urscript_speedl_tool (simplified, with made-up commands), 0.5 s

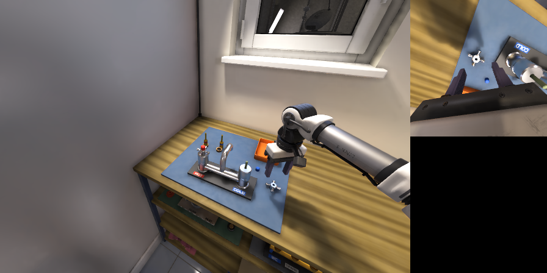R 257 422 378, 0 100 0, -99 0 -16, 59. Base. Camera 526, 0 58 82, 100 0 0

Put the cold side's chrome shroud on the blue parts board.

speedl(in_tool([-0.039, 0.138, -0.135, 0.01, -0.01, 0.64]), a=5)
rq_move(118)
set_base([0.000, 0.000, 0.000])
